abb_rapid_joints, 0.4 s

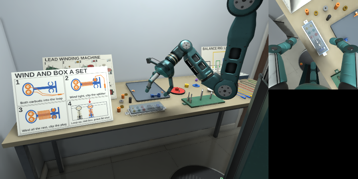R joints 8 -8 142 46 -98 115, 384 54 152, 37 6 -93, -29 -94 -18, 106, tips 0 -62 152, 53 30 153, -54 31 153. Torso joints 707. Base. Camera 159 766 468, 40 -83 -40, -90 -44 1
MoveAbsJ [7.9,-8.2,141.7,45.9,-97.9,115.2], vmax, fine, tool0;
g_MoveTo 106.3;
Set_thumb [0.0,-61.7,152.4];
Set_index [52.8,30.5,152.5];
Set_middle [-53.5,30.9,152.5];
Set_torso [707.2];
Set_base [0.0,0.0,0.0];

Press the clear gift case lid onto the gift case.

Stop;
